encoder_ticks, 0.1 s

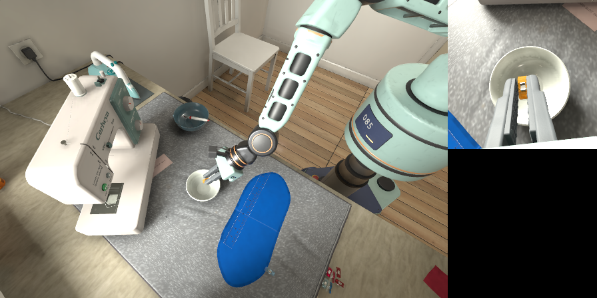R joints 12 70 30 91 26 -28 130, 762 116 80, 72 12 -68, 16 -99 0, 10. Torso joints 207. Camera 755 386 658, -10 -55 -83, -99 14 3
2183,2839,2384,3088,2343,1730,3527,10,207

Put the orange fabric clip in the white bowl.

2177,2851,2376,3070,2351,1742,3521,7,207
